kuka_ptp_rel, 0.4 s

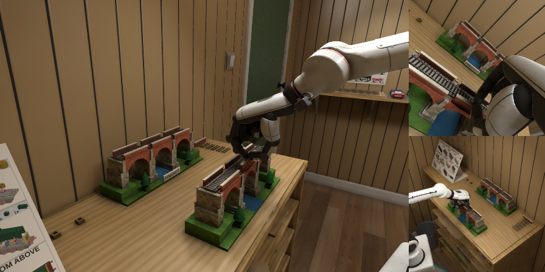R joints -24 -22 129 -22 35 2, 495 177 145, 13 -5 -99, 94 33 10, 0, tips 24 56 155, 26 77 157, 9 64 89, -14 61 80, -31 59 72. Torso joints 423. Base. Camera 72 667 417, 74 -59 -32, -62 -79 2

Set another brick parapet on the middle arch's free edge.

PTP_REL {A1 -0.06, A2 0.14, A3 0.56, A4 -0.15, A5 -0.78, A6 0.65}
GRIP(0.2)
